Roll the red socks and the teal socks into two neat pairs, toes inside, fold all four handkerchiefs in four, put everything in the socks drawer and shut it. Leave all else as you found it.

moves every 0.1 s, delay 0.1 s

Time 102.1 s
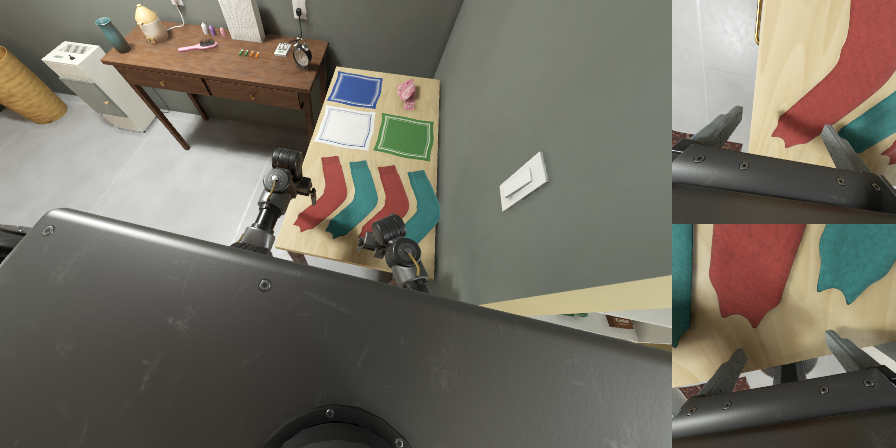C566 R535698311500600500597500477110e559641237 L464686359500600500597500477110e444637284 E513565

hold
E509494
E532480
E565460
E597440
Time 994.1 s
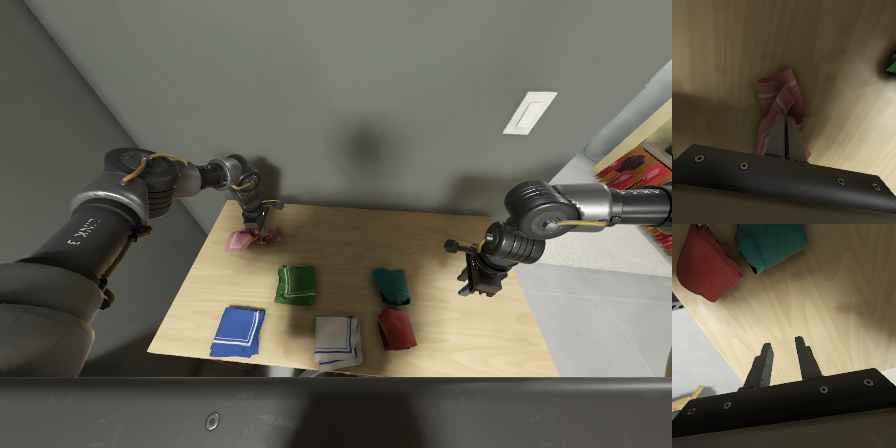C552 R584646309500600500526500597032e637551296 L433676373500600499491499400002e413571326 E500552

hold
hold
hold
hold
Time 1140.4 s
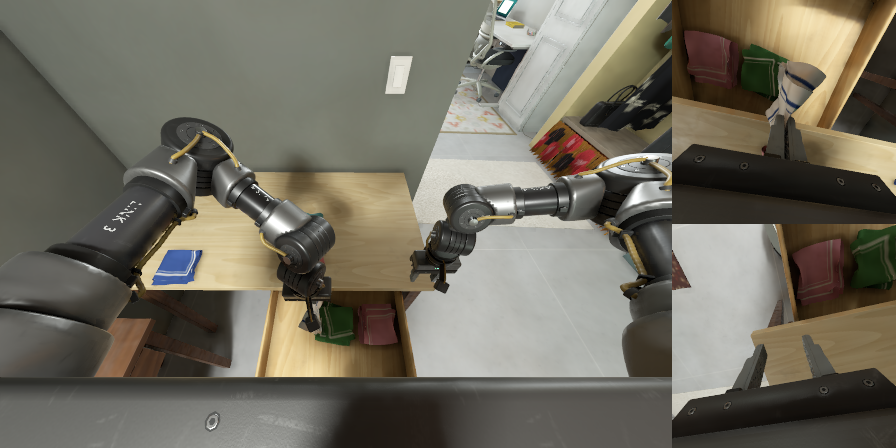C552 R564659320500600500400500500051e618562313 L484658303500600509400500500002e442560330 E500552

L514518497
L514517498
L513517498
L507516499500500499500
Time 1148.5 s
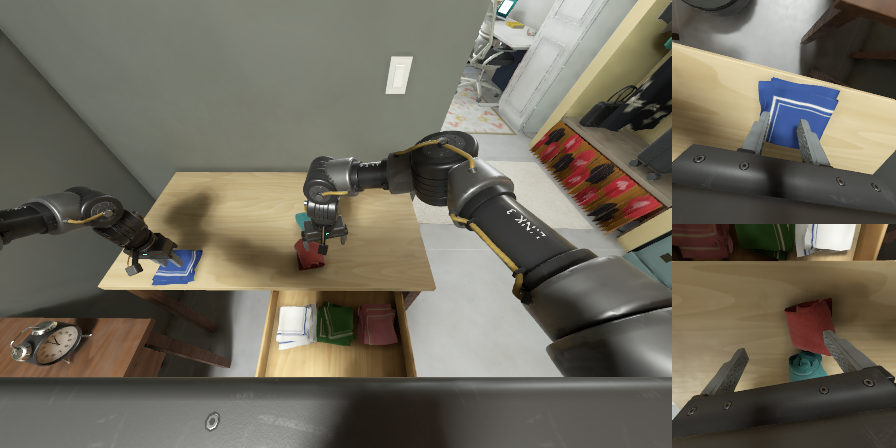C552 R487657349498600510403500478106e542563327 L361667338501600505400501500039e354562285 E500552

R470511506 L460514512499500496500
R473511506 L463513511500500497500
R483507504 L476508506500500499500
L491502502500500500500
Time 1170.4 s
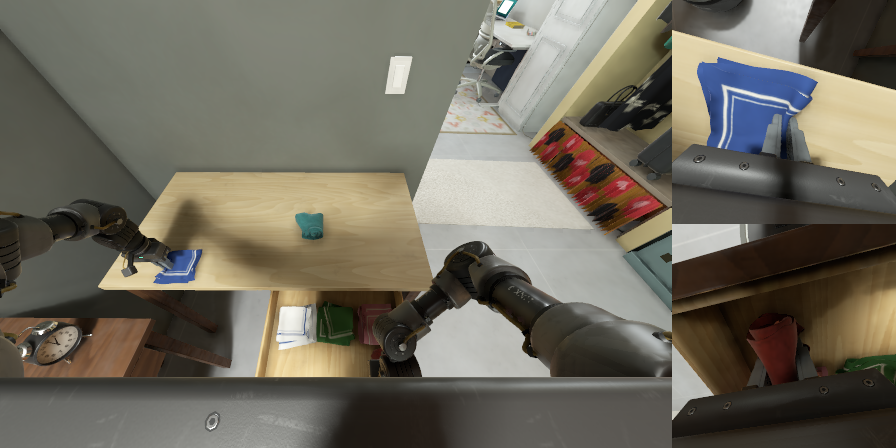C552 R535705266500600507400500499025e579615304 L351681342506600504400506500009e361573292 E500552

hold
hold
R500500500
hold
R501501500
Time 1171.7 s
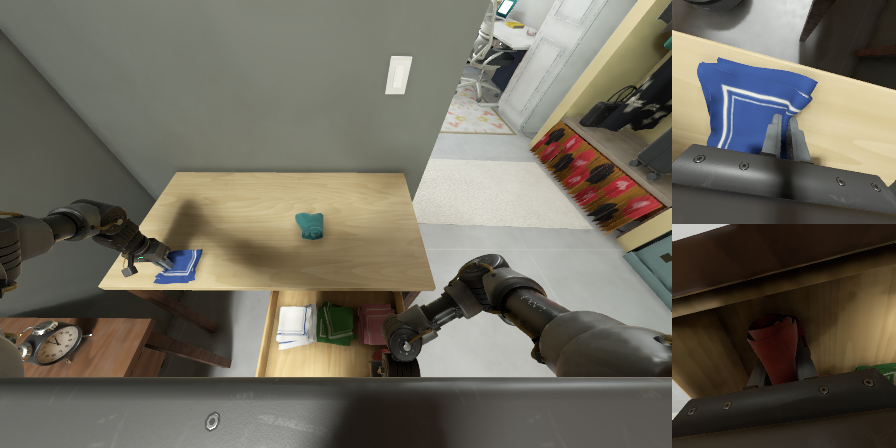C552 R536709266500600507400500500026e585618300 L351681342506600504400506500009e361573292 E500552

R500500500500500500511
hold
hold
hold
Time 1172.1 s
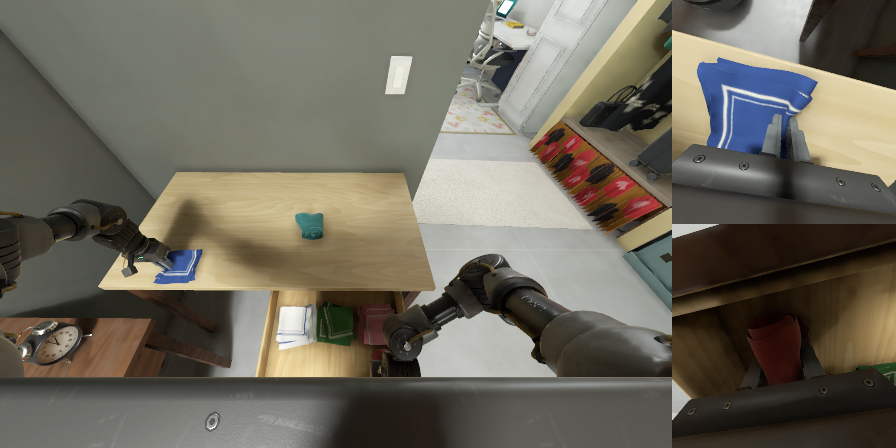C552 R536709266500600507400500500037e585618300 L351681342506600504400506500009e361573292 E500552

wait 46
R500500500500500500510
hold
R499499500500500500520
hold
R499498500500501500515
hold
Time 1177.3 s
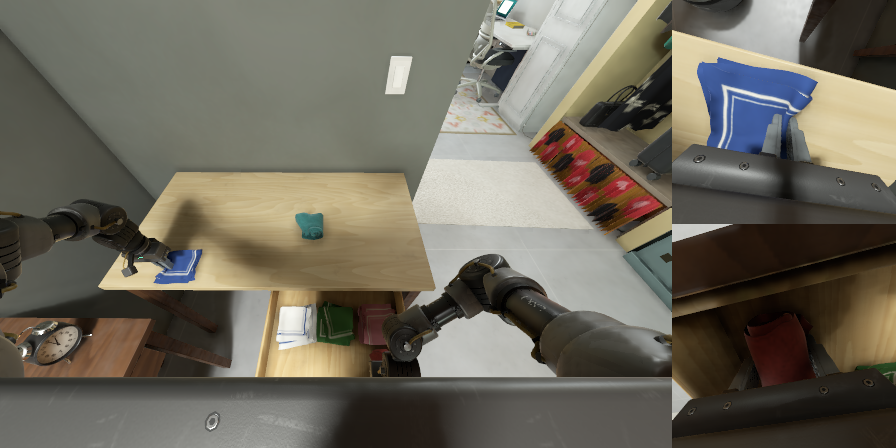C552 R536709266500600507400500500064e585618300 L351681342506600504400506500009e361573292 E500552

R500498500500500500510
hold
R500499501500500500508
R500499501
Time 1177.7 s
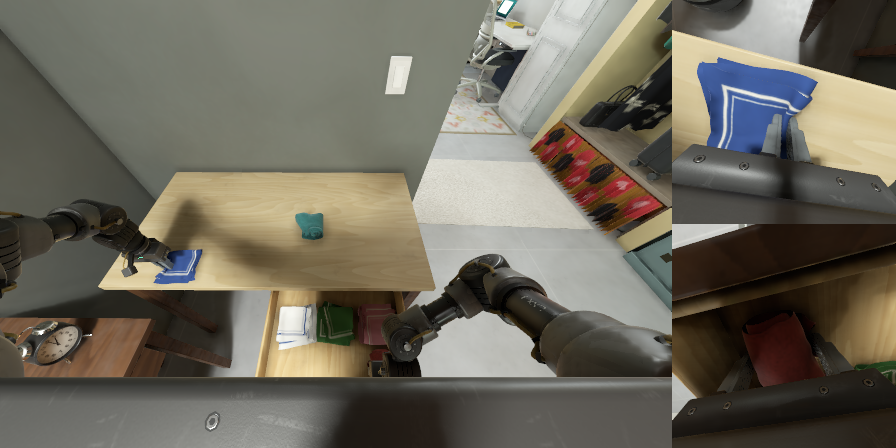C552 R536708266500600507400500500083e585618300 L351681342506600504400506500009e361573292 E500552

R500498501
R500494500
R500491500500500500504
R499490500
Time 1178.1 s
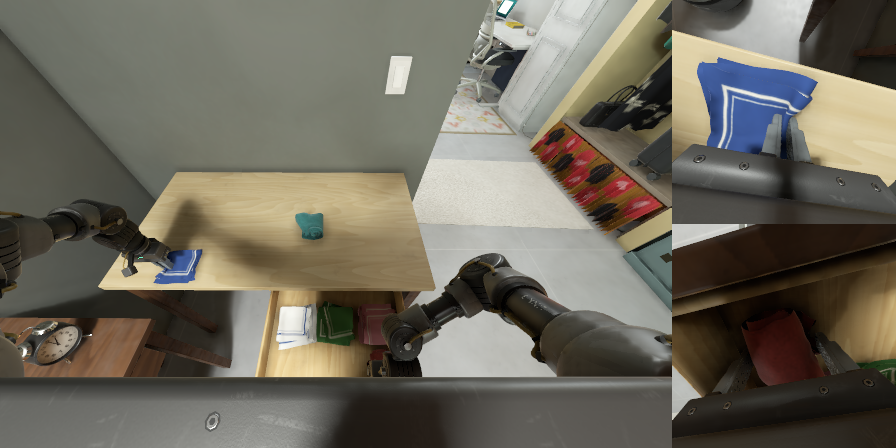C552 R536707266499600507400499500088e585617301 L351681342506600504400506500009e361573292 E500552

R499488501
R500481503
R500475505e484489515
R499472507e474480524
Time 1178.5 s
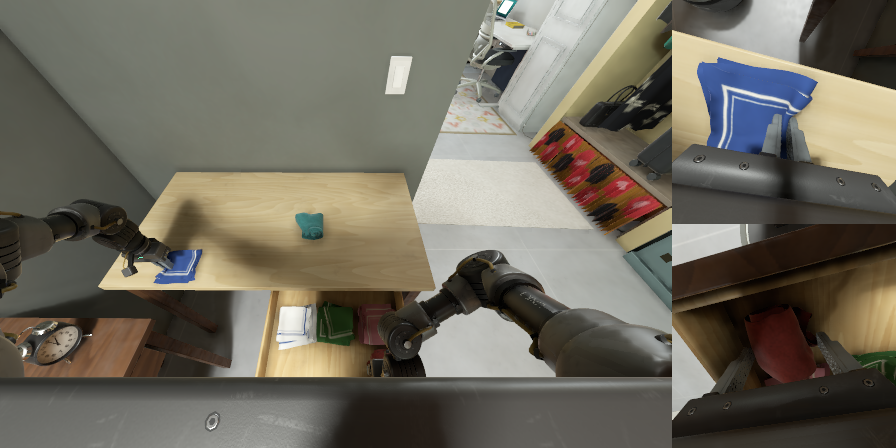C552 R536701267499600507400499500088e583616303 L351681342506600504400506500009e361573292 E500552

R499473507e468474528
R501483505e477480519
R501494502e489492507
Re497498501
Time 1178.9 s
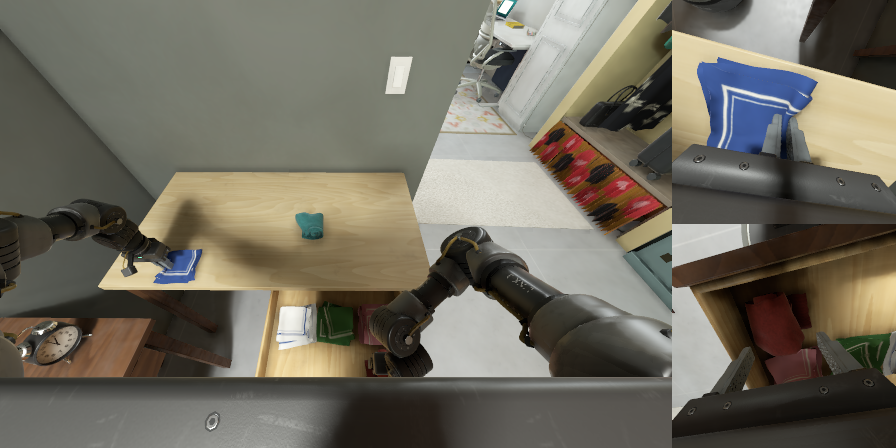C552 R536691269499600507400499500088e573607312 L351681342506600503400506500009e361573292 E500552

hold
hold
hold
hold
hold
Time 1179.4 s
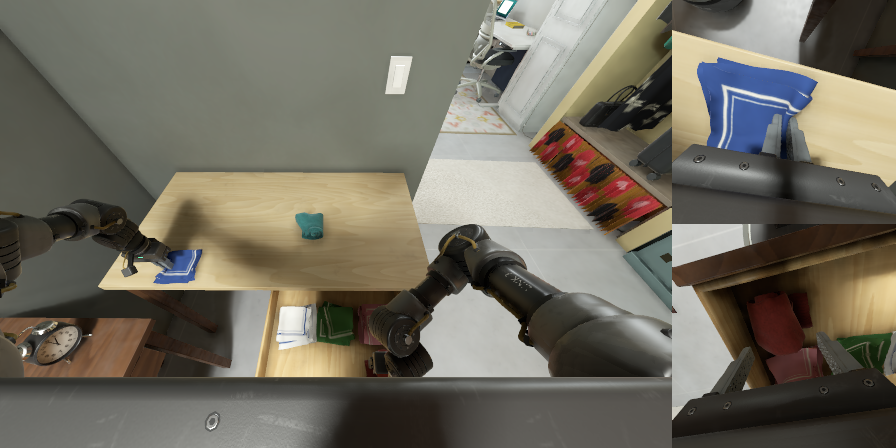C552 R536691269500600507400500500088e572607312 L351681342506600504400506500009e361573292 E500552

hold
R502491506500500500496e495488509 L501502499
R504482512500500500492e492475518 L500500499
R505478515e495470519 L500499500
R505479516499500499488e500470517 L500496500
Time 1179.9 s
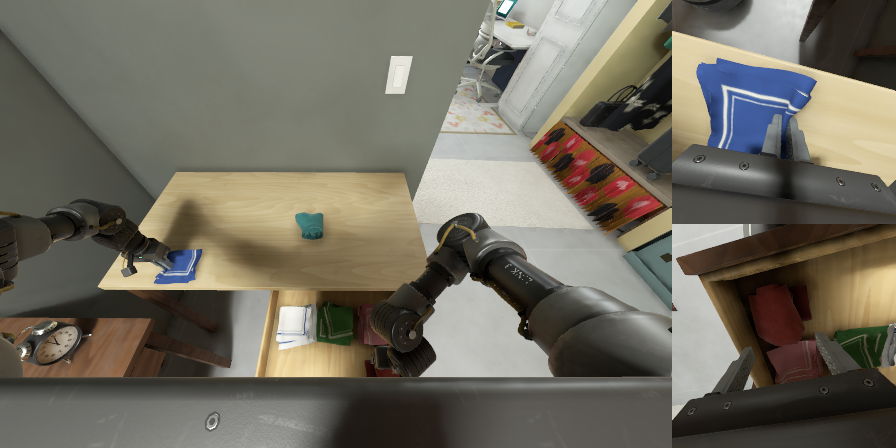C552 R538686272499600507400499500080e571602316 L351680342506600504400506500009e360572292 E500552

R510482518e515473513 L503487500
R514486521499500500494e532475508 L505479500
R517488523498500500500e541476504 L507474500
R516488524498500500493e540477502 L507474499
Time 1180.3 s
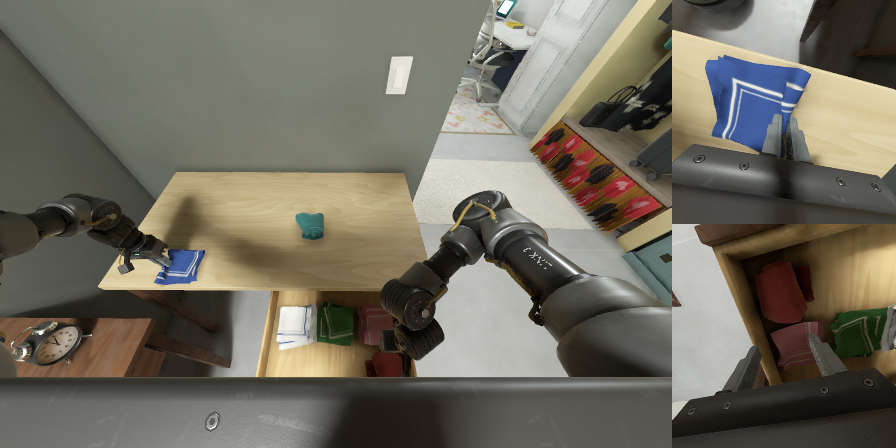C552 R543678281500600505400500500067e581588322 L353674342506600504400506500009e358567290 E500552

R516488524e539477500 L506474500e492481495
R516489523499500500493e536478498 L506475500
R519491521498500500500e538480494 L507475499
R522495518498500500494e539484491 L508475498
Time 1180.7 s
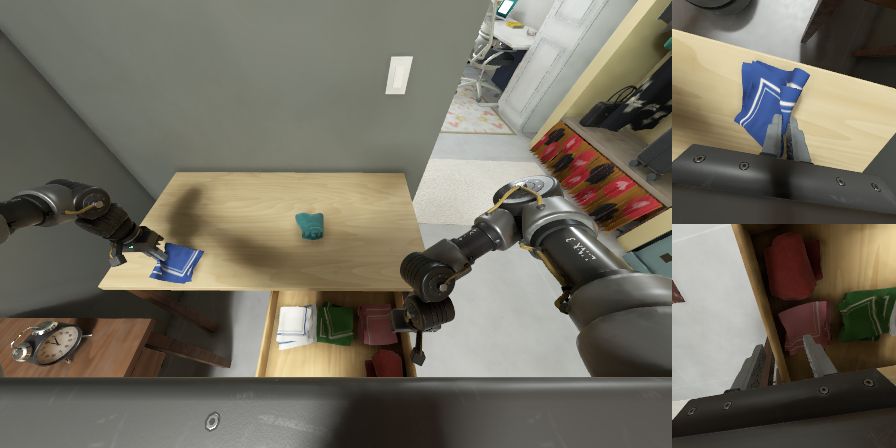C552 R550674291500600503400500500053e597579321 L356663342506600504400506500009e355560287 E500552

R524496516 L510474498
R524496515499500501493 L510474499
R524496515498500500500 L509474499
R522496515 L508476499
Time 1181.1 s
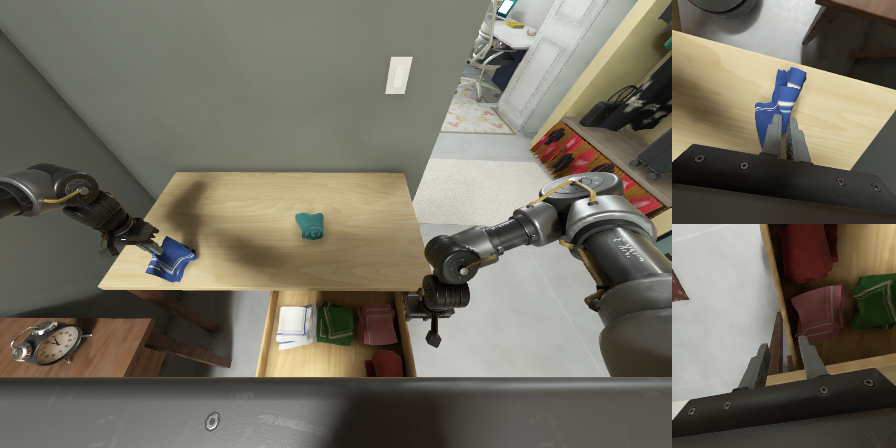C552 R560672298500600501400500500040e611573315 L359652341506600504400506500009e352555284 E500552

R514498510499500500500 L505485499
hold
L500500500
hold
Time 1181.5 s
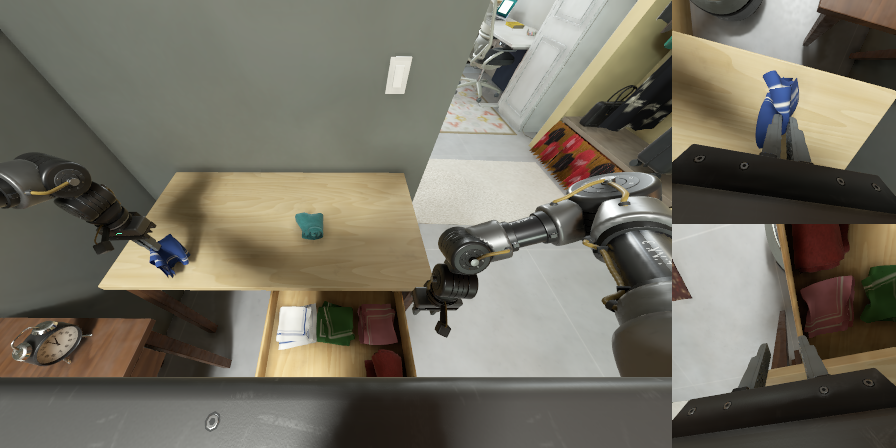C552 R564672300500600500400500500040e616571313 L361648341506600504400506500009e352553283 E500552

hold
hold
hold
hold
